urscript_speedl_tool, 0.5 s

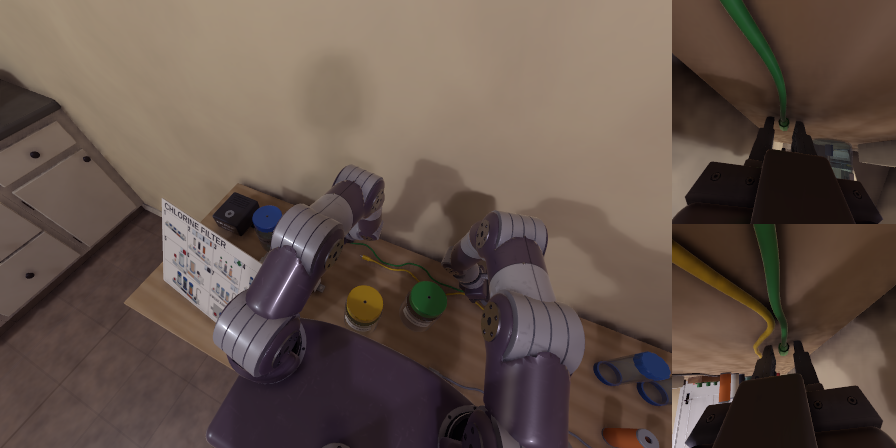R 473 815 298, 67 71 -22, 31 1 95, 28. L -30 814 547, -58 70 41, -57 1 -82, 28. Base. Camera 834, 0 81 58, 100 0 0

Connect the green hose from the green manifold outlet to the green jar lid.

speedl(in_tool([0.004, -0.001, 0.004, 0.00, 0.00, 0.00]), a=5) # right
rq_move(178) # right
speedl(in_tool([0.005, 0.001, 0.005, 0.00, 0.00, 0.00]), a=5) # left
rq_move(179) # left
set_base([0.000, 0.000, 0.000])
